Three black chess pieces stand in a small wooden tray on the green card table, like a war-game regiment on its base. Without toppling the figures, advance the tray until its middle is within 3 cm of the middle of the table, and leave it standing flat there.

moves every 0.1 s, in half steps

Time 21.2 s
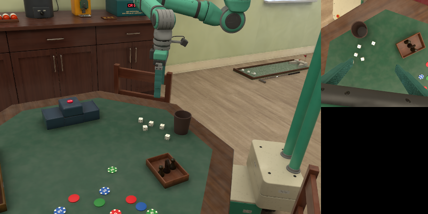C528 R507624525500600500489500401128e486545619

hold
R501502494500504500500
R503506484500510500500
R507512467500518500500
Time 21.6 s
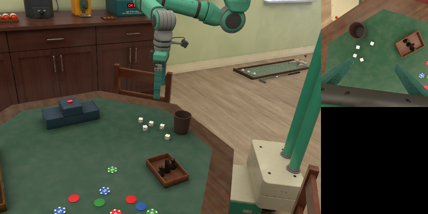C528 R508625522500600500484500401128e486545617

R510520449500526500500
R514526431500530500500
R516530420500532500500
R515532413500532500500
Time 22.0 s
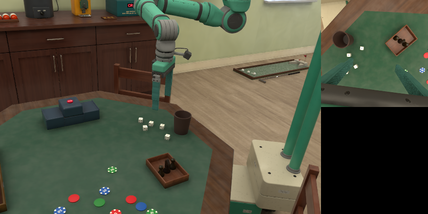C528 R511631507501600501462501408128e487548603

R516534411498530502500
R517536414498530502500
R517536414498530502500
R517540416498530500500
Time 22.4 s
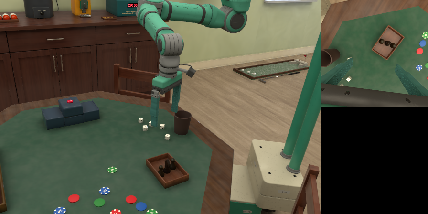C528 R514637491500600500444500417128e492553584

R516544420498530500500
R513552423500532502500
R512562431500532502500
R511566445498530502500
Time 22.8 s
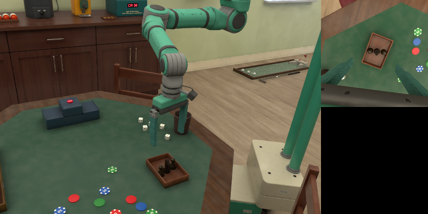C528 R517651473500600501424501435128e499561567

R507568463498530502500
R502556478498526502500
R504538493498520500500
R500520500498512500500
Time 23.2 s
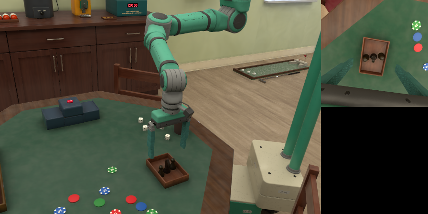C528 R518661469500600500414500449128e502568562

R502508498
hold
R505498497500500500500
R500498500
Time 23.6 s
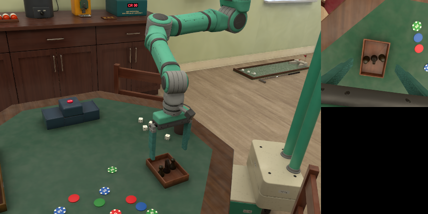C528 R519662468500600500414500450128e503569562

R495506503
R495520503
R500544502
R502568500
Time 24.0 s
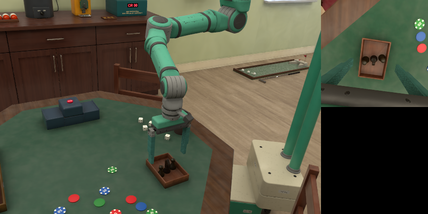C528 R518668469500600500413500450128e503571562

R502576502
R502568500
R502552500
R502536500
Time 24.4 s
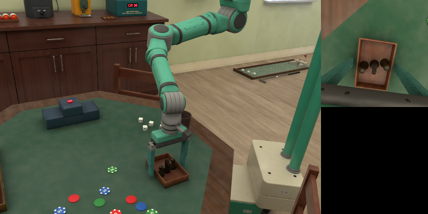C528 R518682469501600500413501450128e505580560

R498520500
R502506500
R502500500
R500498500500500500468
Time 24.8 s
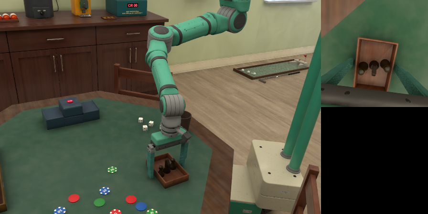C528 R518683469500600500413500450128e505581560

hold
hold
hold
R502500500
hold
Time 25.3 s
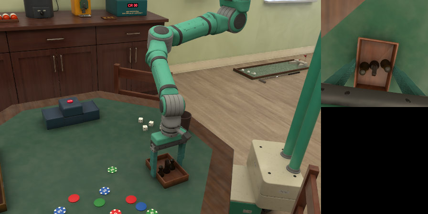C528 R518683469500600500413500450104e505581560

hold
hold
R498494500
R496490499
R491482502
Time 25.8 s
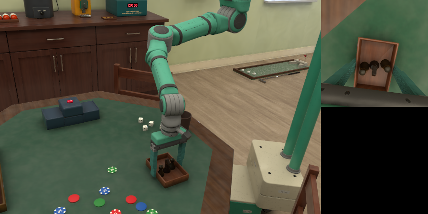C528 R518682469500600500413500450104e505581560

R485480505
R483482505
R487490504
hold
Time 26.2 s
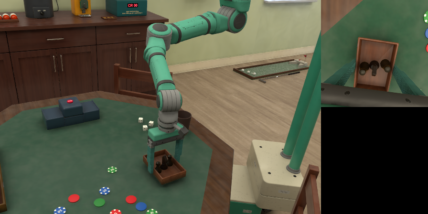C528 R515679470500600500413500450104e504579562

hold
hold
R491498504
R478498508
R458496514
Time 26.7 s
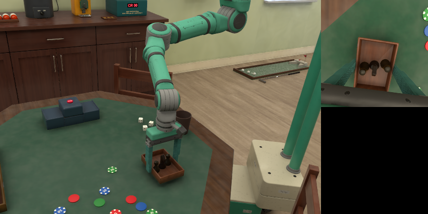C528 R513679471500600500413500450104e503579563

R441496519
R422498525
R409498529
R400498533
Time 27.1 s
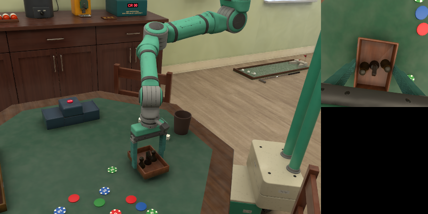C528 R497679476501600500413501450104e500579568

R398498533500500502500
R397500535
R398498533
R398498533
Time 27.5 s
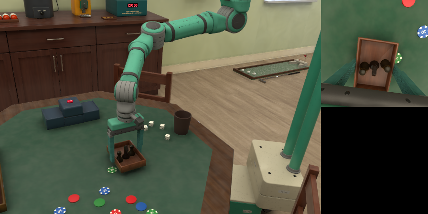C528 R475679483500600500413500450104e497580573

R398500533
R400500533
R404500532
R415502528
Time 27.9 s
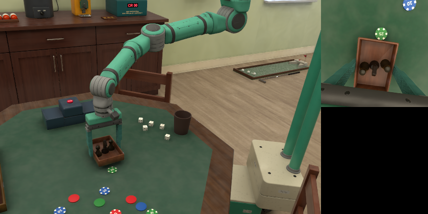C528 R454679490501600500413500450104e498582573

R426506522
R448510514
R468516508
R483516505
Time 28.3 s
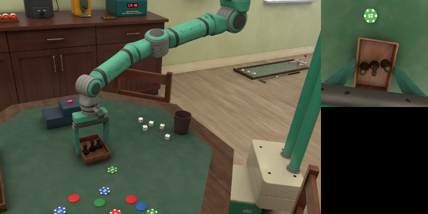C528 R442682494500600500413500450104e503586565

R493512503
R500506500
hold
hold
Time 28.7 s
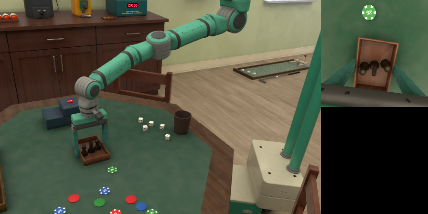C528 R441683494500600500413500450104e504588564

R500498500
hold
hold
hold
R498500502500500500524
